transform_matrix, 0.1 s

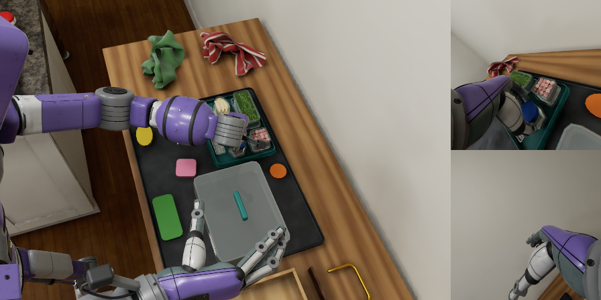R 461 -208 1378, 65 75 -13, 76 -64 7, 96, tips 15 -12 123, 21 106 124, 4 106 125, -13 107 122. L 632 187 922, 0 -1 -100, -49 -87 0, 50, tips 15 -14 124, 24 -79 125, 7 -79 125, -10 -41 66. Base. Camera 361 -394 1897, 20 49 -85, 95 -32 4
right matrix: 0.032 0.763 0.646 0.461 0.148 -0.642 0.752 -0.208 0.989 0.072 -0.133 1.378; gripper: 0.096; thumb: 0.015 -0.012 0.123; index: 0.021 0.106 0.124; middle: 0.004 0.106 0.125; ring: -0.013 0.107 0.122
left matrix: 0.871 -0.491 0.003 0.632 -0.491 -0.871 -0.005 0.187 0.005 0.003 -1.000 0.922; gripper: 0.050; thumb: 0.015 -0.014 0.124; index: 0.024 -0.079 0.125; middle: 0.007 -0.079 0.125; ring: -0.010 -0.041 0.066
base: 0.000 0.000 0.000

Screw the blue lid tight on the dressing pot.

right matrix: 0.032 0.763 0.645 0.461 0.148 -0.642 0.752 -0.208 0.988 0.072 -0.133 1.377
left matrix: 0.871 -0.492 -0.003 0.631 -0.492 -0.871 -0.003 0.187 -0.001 0.004 -1.000 0.921; gripper: 0.048; thumb: 0.015 -0.017 0.124; index: 0.024 -0.076 0.125; middle: 0.007 -0.077 0.125; ring: -0.010 -0.041 0.065
